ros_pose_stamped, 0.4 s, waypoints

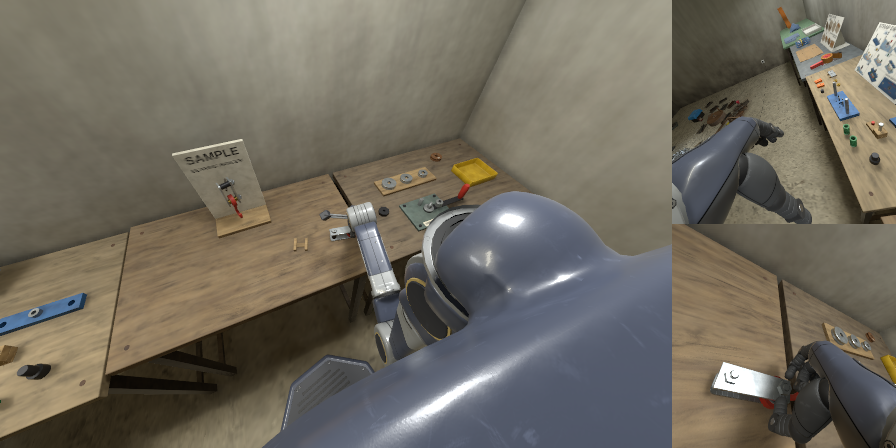R 444 -381 860, -1 0 -100, 75 -66 0, 15, tips 17 26 106, 17 68 108, 7 43 74, -10 40 66, -21 39 59. L 341 480 1231, 25 8 -97, -3 -100 -9, 96, tips 15 12 123, 21 -106 124, 4 -106 125, -13 -107 122, -28 -104 102. Base. Head -36 53. Camera 92 -43 1524, 49 -36 -80, -59 -81 0
right_pose: {position: {x: 0.4443, y: -0.3811, z: 0.8602}, orientation: {x: -0.912, y: -0.411, z: 0.003, w: 0.001}}
right_gripper: {position: 0.0146}
right_thumb: {thumb_x: 0.0169, thumb_y: 0.0260, thumb_z: 0.1062}
right_index: {index_x: 0.0171, index_y: 0.0678, index_z: 0.1077}
right_middle: {middle_x: 0.0066, middle_y: 0.0434, middle_z: 0.0744}
right_ring: {ring_x: -0.0101, ring_y: 0.0404, ring_z: 0.0661}
right_little: {little_x: -0.0214, little_y: 0.0390, little_z: 0.0594}
left_pose: {position: {x: 0.3409, y: 0.4797, z: 1.2306}, orientation: {x: -0.991, y: 0.018, z: -0.125, w: 0.042}}
left_gripper: {position: 0.0960}
left_thumb: {thumb_x: 0.0150, thumb_y: 0.0120, thumb_z: 0.1231}
left_index: {index_x: 0.0211, index_y: -0.1057, index_z: 0.1242}
left_middle: {middle_x: 0.0040, middle_y: -0.1062, middle_z: 0.1253}
left_ring: {ring_x: -0.0125, ring_y: -0.1069, ring_z: 0.1215}
left_little: {little_x: -0.0281, little_y: -0.1044, little_z: 0.1022}
base: {forward: 0.0000, left: 0.0000, turn_left: 0.000}
head: {pan: -0.635, tilt: 0.920}

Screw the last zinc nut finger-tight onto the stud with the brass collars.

right_pose: {position: {x: 0.4464, y: -0.3823, z: 0.8601}, orientation: {x: -0.706, y: -0.708, z: 0.002, w: 0.000}}
right_gripper: {position: 0.0148}
right_thumb: {thumb_x: 0.0168, thumb_y: 0.0260, thumb_z: 0.1063}
right_index: {index_x: 0.0175, index_y: 0.0679, index_z: 0.1075}
right_middle: {middle_x: 0.0066, middle_y: 0.0434, middle_z: 0.0737}
right_ring: {ring_x: -0.0101, ring_y: 0.0405, ring_z: 0.0663}
right_little: {little_x: -0.0216, little_y: 0.0395, little_z: 0.0589}
left_pose: {position: {x: 0.3411, y: 0.4798, z: 1.2305}, orientation: {x: -0.991, y: 0.018, z: -0.125, w: 0.042}}
base: {forward: 0.0001, left: 0.0000, turn_left: 0.000}
